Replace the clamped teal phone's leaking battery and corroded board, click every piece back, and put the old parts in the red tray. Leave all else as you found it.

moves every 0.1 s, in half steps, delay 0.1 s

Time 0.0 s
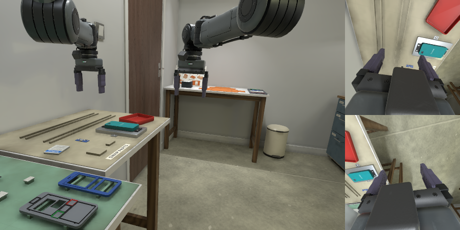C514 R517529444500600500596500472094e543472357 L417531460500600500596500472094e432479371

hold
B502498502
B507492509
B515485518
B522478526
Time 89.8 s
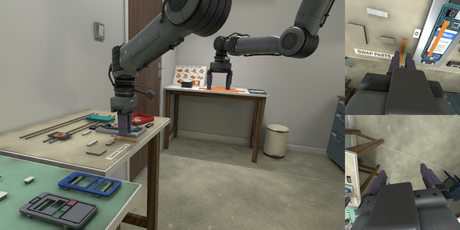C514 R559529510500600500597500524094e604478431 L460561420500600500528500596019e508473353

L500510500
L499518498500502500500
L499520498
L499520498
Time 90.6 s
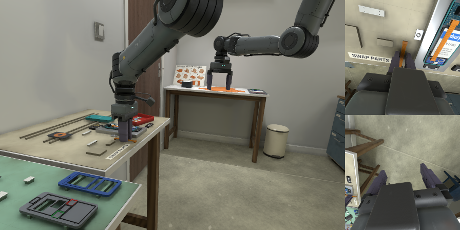C514 R559529510500600500597500524094e604478431 L460567420500600500529500596019e504473352

hold
L500500500500500500481
hold
hold
hold
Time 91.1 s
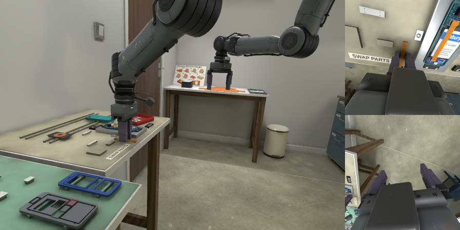C514 R559529510500600500597500524094e604478431 L460566420500600500529500596010e504473352

hold
hold
L500492500
L500474500
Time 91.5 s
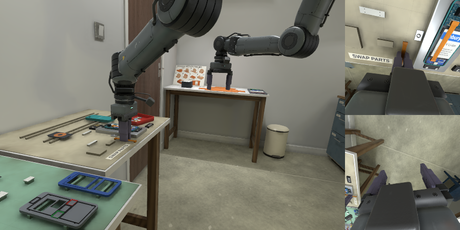C514 R559529510500600500597500524094e604478431 L460566420500600500529500596009e504473352

L497462511
L494456532
L489462556
L483478577500498500500
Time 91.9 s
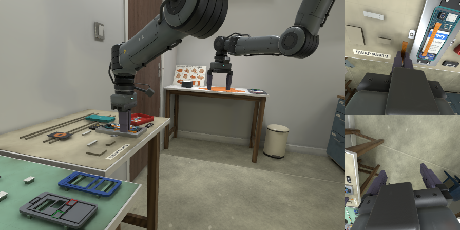C514 R559529509500600500597500524094e604478431 L458557427500600500529500596009e507475357

L482492586
L481496584
L484504566
L489512544
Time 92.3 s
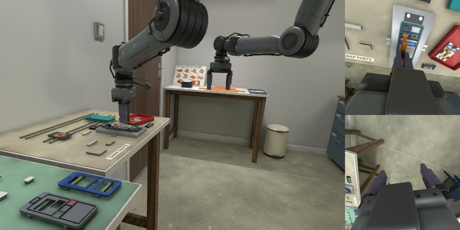C514 R559529510500600500597500524094e604478431 L454556444500600500528500596009e499479370

L497512522
L499506509
hold
hold
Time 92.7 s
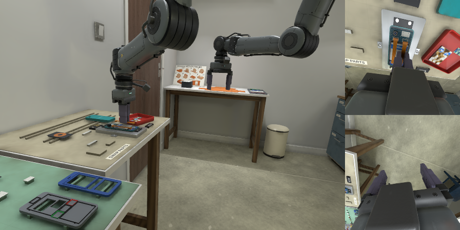C514 R559529510500600500597500524094e604478431 L453558447500600500528500596009e497479372

hold
L500506500
L500512500
L500512500
L500508500
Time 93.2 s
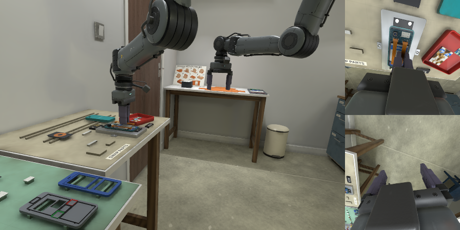C514 R559529510500600500597500524094e604478431 L453560447500600500528500596009e496479372

L500506500
L501506502500500500510
L500504500500500500505
L500500500
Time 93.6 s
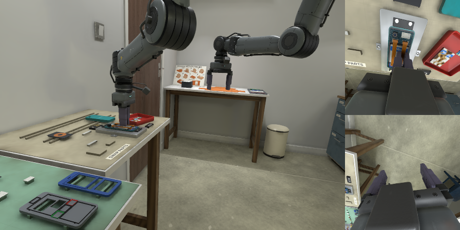C514 R559529510500600500597500524094e604478431 L454561447500600500529500596009e495479373

hold
hold
hold
hold
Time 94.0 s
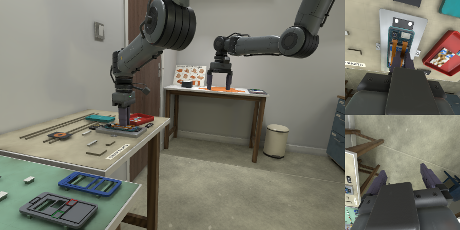C514 R559529510500600500597500524094e604478431 L454561447500600500528500596014e496479373

L500496500
L500492500
L500492500
L502494499
hold
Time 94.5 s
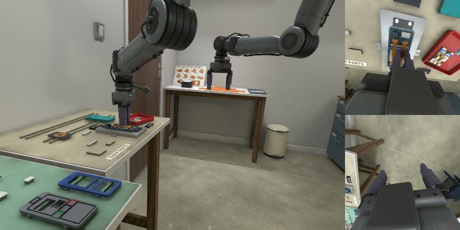C514 R559529510500600500597500524094e604478431 L453560447500600500528500596014e496479372

hold
L500500500500500500486
hold
hold
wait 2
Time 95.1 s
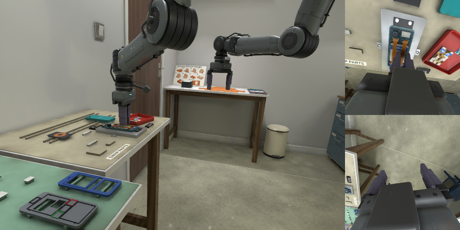C514 R559529510500600500597500524094e604478431 L454559447500600500528500596004e496479372

hold
L500502500
L500510500
L500516500
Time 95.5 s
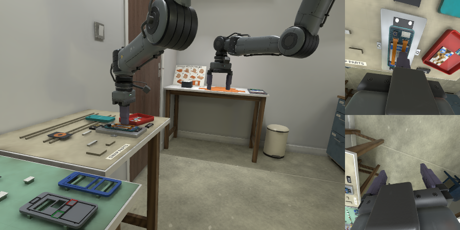C514 R559529510500600500597500524094e604478431 L454560447500600500529500596000e496479372

L500514500
L500514500
L500516500
L500514500
L500504500
L500494500500500500528
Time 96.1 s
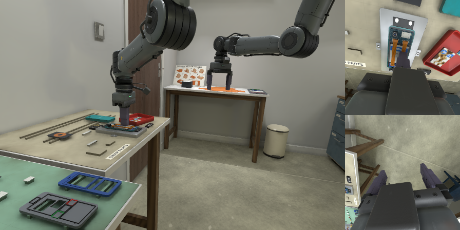C514 R559529510500600500597500524094e604478431 L454561447500600500528500596000e496479372

L500488500
L498484501
hold
L500498500
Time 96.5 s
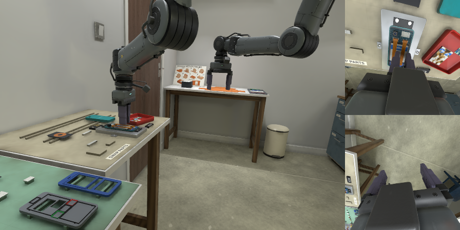C514 R559529510500600500597500524094e604478431 L454559447500600500529500596028e497479372

hold
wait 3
L495490491500500500525
L489482478
L479486454
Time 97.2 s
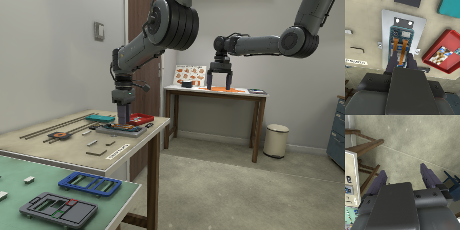C514 R559529510500600500597500524094e604478431 L453557446500600500529500596028e498479371

L471494436
L467500425
L463502420e520494477
L461500420e515496482
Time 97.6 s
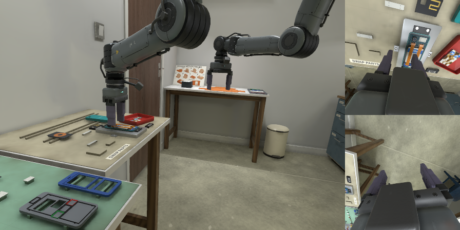C514 R559529510500600500597500524094e604478431 L447556431500600500529500596053e504478367

L461500420
L465506425
L470512434
L479520456
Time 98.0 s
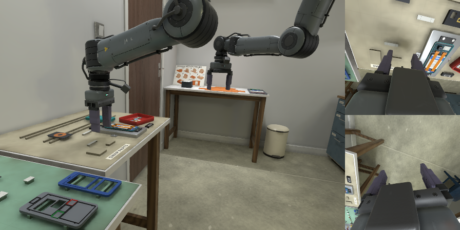C514 R559529510500600500597500524094e604478431 L439557414500600500529500596053e507477365

L488524477
L496516493
L499504498
hold
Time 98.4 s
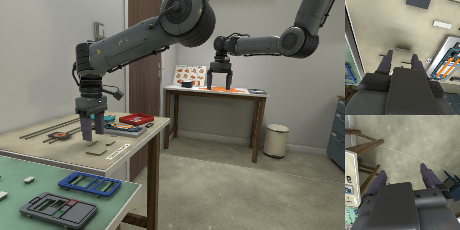C514 R559529510500600500597500524094e604478431 L436560409500600500529500596053e505477363

hold
L499510498
L499518498
L500520500
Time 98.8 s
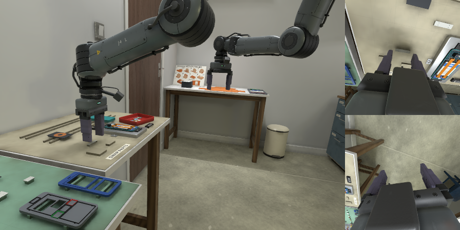C514 R559529510500600500597500524094e604478431 L436562409500600500529500596053e504477362

L501520502
L500516500
L500512500
hold
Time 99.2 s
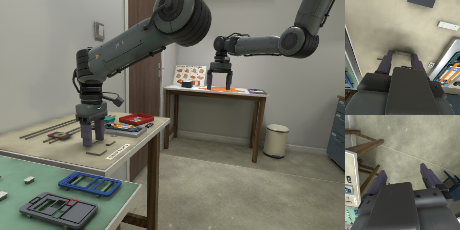C514 R559529510500600500597500524094e604478431 L436566409500600500529500596053e502477361

hold
L500500500500500500460
L500500500500500500460
L500500500500500500460
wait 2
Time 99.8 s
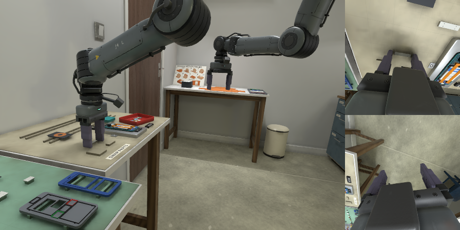C514 R559529510500600500597500524094e604478431 L436566409500600500529500596043e502477361

L500500500500500500460
L500498500500500500490
L500482500500500500490
L504464505500500500490
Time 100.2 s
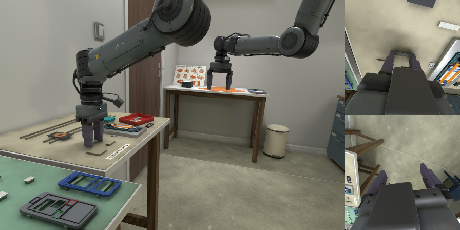C514 R559529510500600500597500524094e604478431 L436565409500600500529500596042e502477362

L518456523
L537458541
L551474559
L560490567
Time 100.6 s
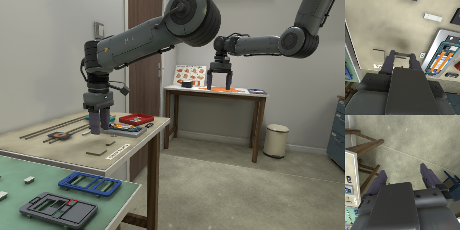C514 R559529510500600500597500524094e604478431 L444556418500600500529500596042e508476364

L561496570
L564500572
L563500570
L557502563
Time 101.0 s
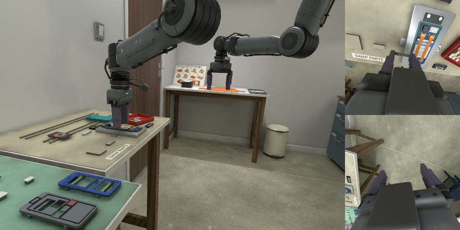C514 R559529510500600500597500524094e604478431 L457556433500600500529500596042e505476362

L541508548
L525512530
L511508513
hold
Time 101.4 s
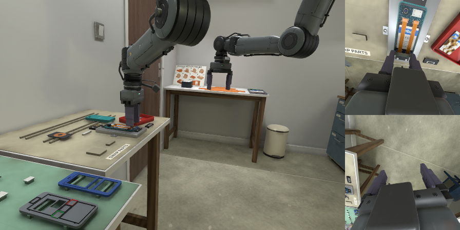C514 R559529510500600500597500524094e604478431 L463558441500600500529500596042e501477364

hold
L502506499
L503512501
L500514500
L498512501
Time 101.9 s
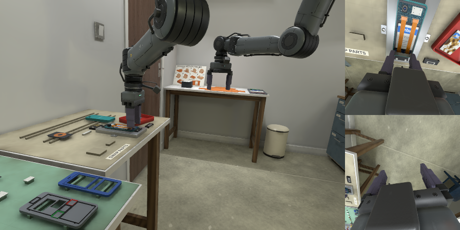C514 R559529510500600500597500524094e604478431 L464560441500600500529500596042e500477364

L500512500
L500512500
L500510500
L501512497500498500500
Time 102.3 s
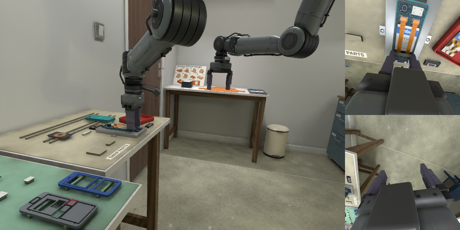C514 R559529510500600500597500524094e604478431 L464561441500600500529500596042e500477364

L502512499
hold
hold
L500506500
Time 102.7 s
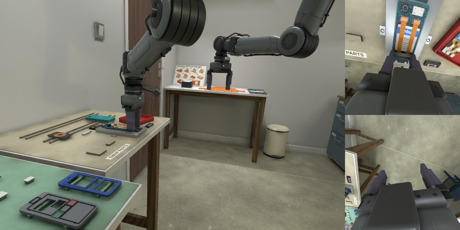C514 R559529509500600500597500524094e604478431 L464562441499600500528500596042e499477364

L500500500
hold
L500502500500500500511
hold
hold
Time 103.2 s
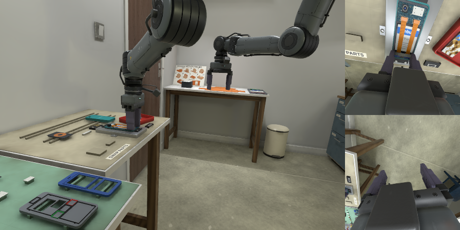C514 R559529510500600500597500524094e604478431 L464562441500600500528500596042e500477364

hold
hold
hold
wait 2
L497482499
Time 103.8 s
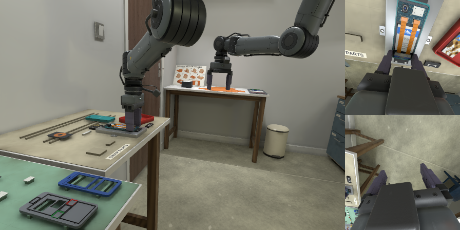C514 R559529510500600500597500524094e604478431 L464562441500600500528500596053e500477364

L489468497
L461472496
L430482493
L412492489
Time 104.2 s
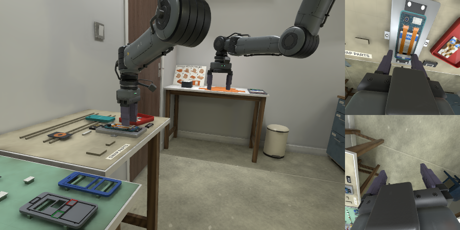C514 R559529510500600500597500524094e604478431 L455556440500600500528500596053e502478367

L403498488e474508542
L401500488e461508542
L399500489e454506540
L403502488e449502536
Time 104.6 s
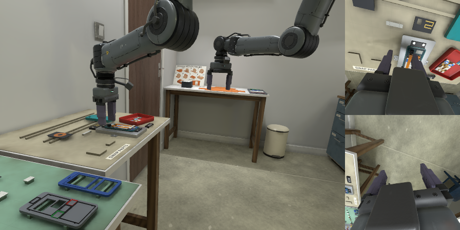C514 R559529510500600500597500524094e604478431 L434556437500600500528500596053e495480376

L412508489500502500500
L438518491
L467524496
L489518497
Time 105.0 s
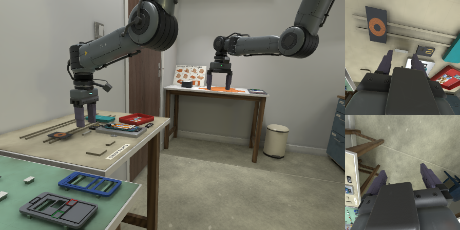C514 R559529510500600500597500524094e604478431 L420560435500600500529500596053e484479381

hold
hold
hold
L502510499
L502518499
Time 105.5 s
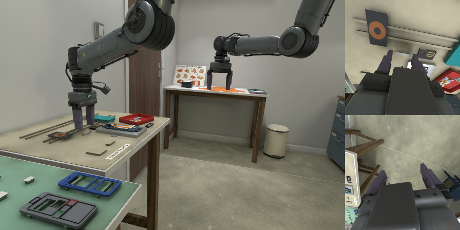C514 R559529510500600500597500524094e604478431 L419561435500600500529500596053e483479381

L500522500
L500522500
L500516500
L500510500
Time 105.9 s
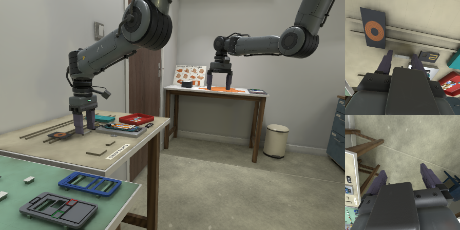C514 R559529510500600500597500524094e604478431 L419565435500600500529500596053e482479380

hold
hold
L500500500500500500460
L500500500500500500460
L500500500500500500460
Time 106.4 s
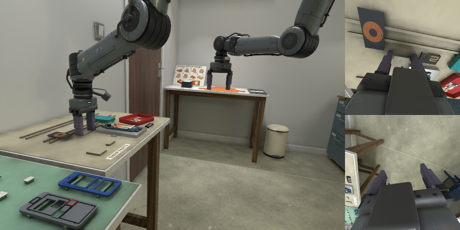C514 R559529510500600500597500524094e604478431 L419566435500600500529500596053e481479380

hold
L500500500500500500460
L500500500500500500490
L500498500500500500490
L500484500500500500490
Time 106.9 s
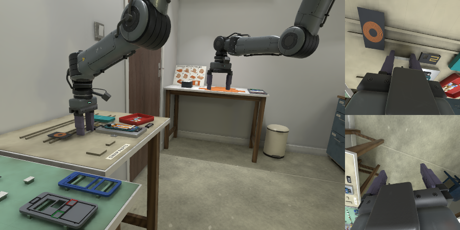C514 R559529510500600500597500524094e604478431 L419566435500600500529500596042e481479380

L504470501
L518460509
L536458520
L556470530
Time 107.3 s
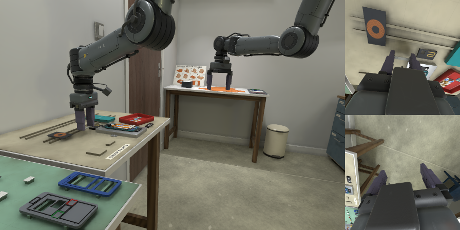C514 R559529509500600500597500524094e604478431 L422559436500600500529500596042e487479380

L569486538
L572496540
L566500535
L546508525
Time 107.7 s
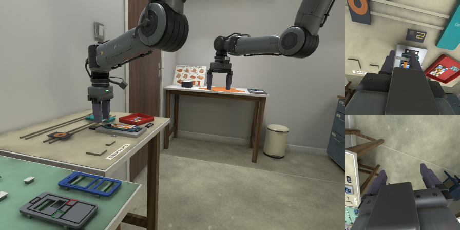C514 R559529510500600500597500524094e604478431 L437556444500600500529500596042e493480379

L528512516
L513508506
hold
hold
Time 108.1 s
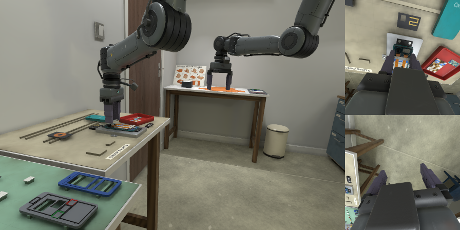C514 R559529510500600500597500524094e604478431 L442558447500600500529500596042e493480378

hold
L501508502
L500514500500498500500
L500514500
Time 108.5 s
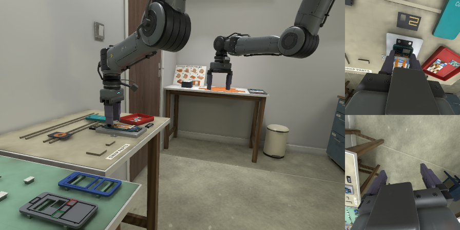C514 R559529510500600500597500524094e604478431 L442559447500600500528500596042e493480378

L500510500
L500512500
L499512498
L500510500
